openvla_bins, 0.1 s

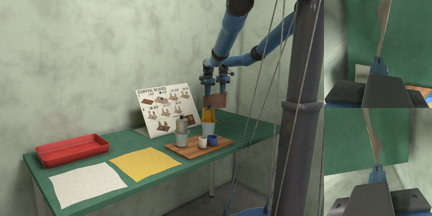R 455 -118 1934, 2 97 26, -60 -19 77, 2. L 325 -93 1836, 1 97 26, 61 20 -77, 2. Base. Camera 552, -1 -97 -26

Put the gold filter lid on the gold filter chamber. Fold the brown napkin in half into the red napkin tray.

128 128 128 128 128 128 0 128 128 128 128 128 128 3 128 128 128
